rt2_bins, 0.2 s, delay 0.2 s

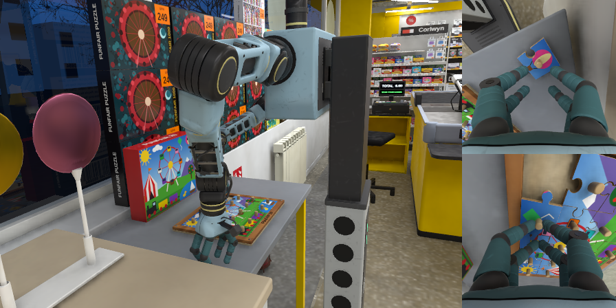R 368 -40 43, -3 13 -99, -98 -19 1, 7, tips 19 -12 131, 19 11 131, -19 5 130, -19 -7 130. L 169 349 52, 4 -2 -100, 38 92 0, 32, tips 18 24 131, 19 -24 131, -19 -24 131, -19 24 131. Base. Camera -210 1012 518, 42 -87 -25, -90 -42 -5

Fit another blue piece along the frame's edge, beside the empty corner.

0 128 128 128 128 128 128 255 128 128 128 128 128 128 128 128 128 128 128 128 128 128 128 128 128 128 182 128 128 128 128 128 128 128 128 128 128 128 128 128 128 128
